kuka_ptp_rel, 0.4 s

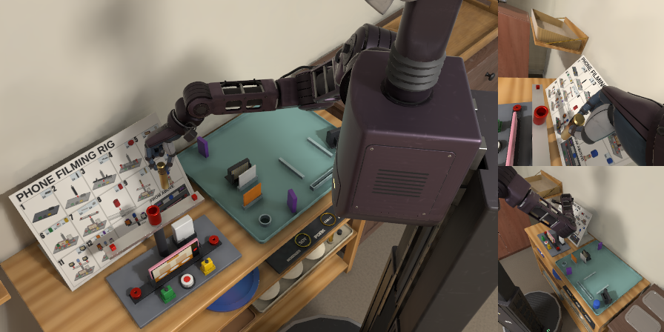R joints 15 38 -21 97 42 -58 23, 507 -209 285, -2 25 -97, 100 5 0, 7, tips 14 25 104, 14 52 105, 6 38 53, -9 36 47, -18 35 42. Torso joints 927. Base. Camera 188 528 1184, 9 -64 -76, -99 -13 -1

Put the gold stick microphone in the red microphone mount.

PTP_REL {A1 7.69, A2 -4.80, A3 -6.33, A4 -1.60, A5 3.32, A6 -4.04, A7 -6.35}
GRIP(0.0)
